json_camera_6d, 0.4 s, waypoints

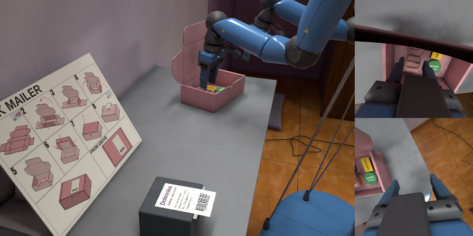R 303 -261 1443, -21 77 60, 60 -38 71, 84. L 112 -133 1299, -9 84 53, 59 -38 71, 49. Base. Camera 575, 1 -88 -47
{"right": {"position": [0.303, -0.261, 1.443], "rotation": [-0.774, -0.504, 0.382, 0.597, -0.382, 0.706], "gripper": 0.084}, "left": {"position": [0.112, -0.133, 1.299], "rotation": [-0.802, -0.376, 0.464, 0.591, -0.382, 0.711], "gripper": 0.049}, "base": [0.000, 0.000, 0.000]}

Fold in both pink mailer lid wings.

{"right": {"position": [0.303, -0.262, 1.443], "rotation": [-0.774, -0.504, 0.382, 0.597, -0.382, 0.706], "gripper": 0.084}, "left": {"position": [0.139, -0.157, 1.264], "rotation": [-0.802, -0.374, 0.466, 0.591, -0.381, 0.711], "gripper": 0.049}, "base": [0.000, 0.000, 0.000]}
